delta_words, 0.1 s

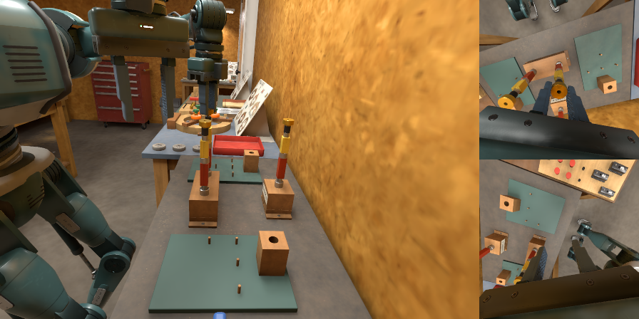R -126 85 351, 0 100 1, -83 1 -56, 46. L -72 137 626, 0 100 0, 44 0 90, 27. Base. Camera 1203, 3 40 92, 100 -7 0

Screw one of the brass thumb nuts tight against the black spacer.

R right 0 tipaway 0 L down 2 cw 15 close 6 B500500500
